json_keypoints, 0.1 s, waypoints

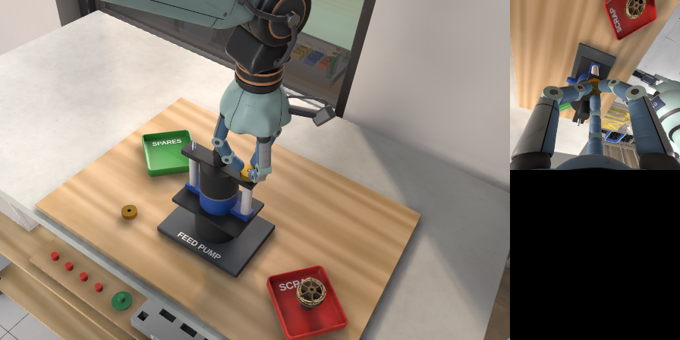R 437 -222 209, 1 -1 -100, -96 29 -1, 14, tips 0 -14 145, 15 6 145, -13 8 145. Camera -19 -392 689, 67 24 -71, 41 -91 9
{"arm": {"points": [436.5, -220.8, 328.7, 453.7, -226.5, 208.9, 421.1, -216.5, 208.6], "thumb": [0.0, -13.8, 144.9], "index": [14.7, 5.9, 145.4], "middle": [-13.2, 8.4, 145.1]}}

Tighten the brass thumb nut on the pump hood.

{"arm": {"points": [437.9, -221.0, 325.7, 448.4, -224.2, 205.8, 429.1, -218.1, 205.6], "thumb": [0.0, -9.5, 143.1], "index": [4.7, 2.9, 141.4], "middle": [-5.2, 2.4, 141.1]}}
